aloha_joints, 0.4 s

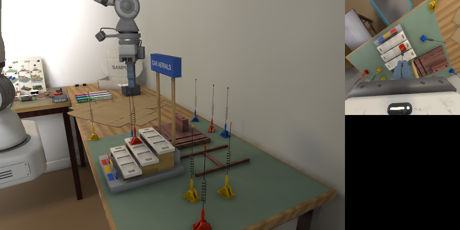R joints 22 7 115 0 59 10, 448 -153 277, 0 1 -100, 52 85 0, 3. Torso joints 479. Base. Camera 159 -866 431, 50 80 -33, 85 -53 -1
[0.377, 0.116, 2.006, 0.004, 1.026, 0.172, 0.02, 0.479, 0.000, 0.000, 0.000]

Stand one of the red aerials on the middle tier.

[0.376, 0.116, 2.006, 0.004, 1.026, 0.173, 0.15, 0.479, 0.000, 0.000, 0.000]
